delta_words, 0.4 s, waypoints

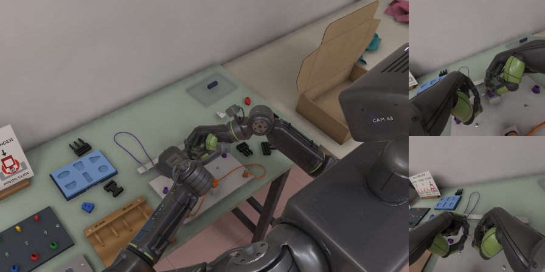R 23 850 686, -53 61 -59, -63 17 76, 0, tips 17 41 105, 19 51 108, 7 45 62, -10 43 55, -22 42 50. L 1 865 664, 14 93 34, 67 16 -72, 0, tips 18 -38 106, 19 -52 108, 7 -45 63, -10 -43 56, -22 -42 51. Base. Camera 901, 6 74 67, 100 -8 0

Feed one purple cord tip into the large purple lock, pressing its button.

R down 2 near 1 tipaway 0t501504499i501495497m500500501r500500501l500500500 L right 1 away 1 tipaway 0 open 1t502485491i503514490m500500499r500500499l501500500 B500500500
